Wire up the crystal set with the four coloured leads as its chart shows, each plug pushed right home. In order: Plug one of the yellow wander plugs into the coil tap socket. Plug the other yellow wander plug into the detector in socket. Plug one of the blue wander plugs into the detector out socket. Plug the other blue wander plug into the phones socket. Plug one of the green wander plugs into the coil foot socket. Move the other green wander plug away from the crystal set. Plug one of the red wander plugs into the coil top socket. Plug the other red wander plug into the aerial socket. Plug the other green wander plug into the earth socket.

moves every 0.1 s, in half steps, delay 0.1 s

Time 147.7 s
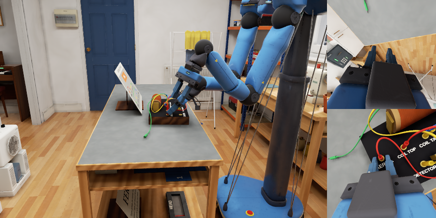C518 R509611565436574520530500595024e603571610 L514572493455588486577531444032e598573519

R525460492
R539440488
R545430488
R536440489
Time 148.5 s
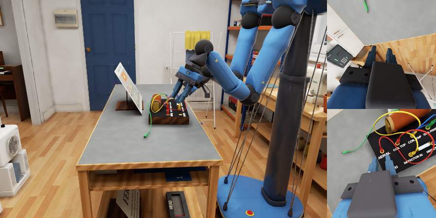C518 R519593562436574520530500595024e607572609 L515572493455588486577531444032e598573519

hold
hold
hold
R496490513496504499500 L488510505496498499500
R490480528492508500500 L473522513492494498503
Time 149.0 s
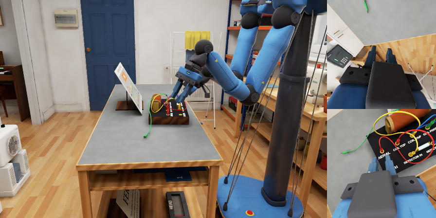C518 R519593562436574520530500595024e606572609 L515572493455588486577531444032e598573519

R484468551484512498500 L457534528486490498500
R480458571480516497500 L442546538480488497500
R481458584478518496500 L436554544476488497500
R481464590476520495500 L435556546473488499500
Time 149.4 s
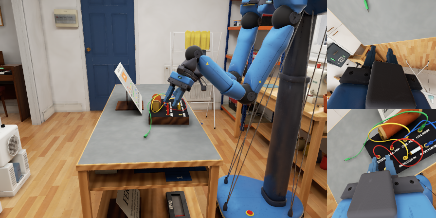C518 R516585575439578517540512591024e605573615 L504581499458586471582522447035e595572526

R483470593476518495500 L438556545473488499500
R484474593478518496500 L438558543476488497500
R486480596480518497500 L438560543474486497500
R486484596481518495500 L441560542473486499500
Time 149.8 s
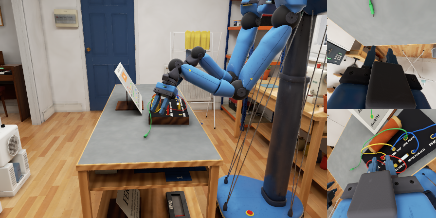C518 R513579593443582511552524582024e604574621 L491593508463581454587512451035e589569532

R486488596479518494500 L449558540473490499500
R485488598479518494500 L459556536478494498500
R485486598481518495500 L477550523485496500500
R488484594481518495500 L493540509
